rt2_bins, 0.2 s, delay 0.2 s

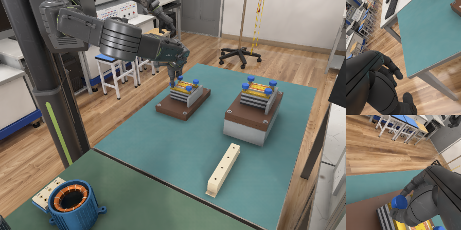R 435 -133 108, -1 0 -100, 0 100 0, 13, tips 14 22 104, 12 58 105, 5 38 59, -8 34 53, -17 33 48. L 453 289 181, 0 0 -100, -93 38 0, 16, tips 14 -20 90, 14 -59 92, 5 -36 62, -8 -34 55, -18 -33 50. Base. Camera 354 -1074 617, 7 81 -58, 99 -11 -3

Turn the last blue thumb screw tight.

0 128 128 128 128 128 128 229 121 133 128 136 124 128 128 128 128 128 128 128 128 128 128 128 128 128 128 128 128 206 128 128 128 128 128 128 128 128 128 128 128 128 128 128 128 128 128 128
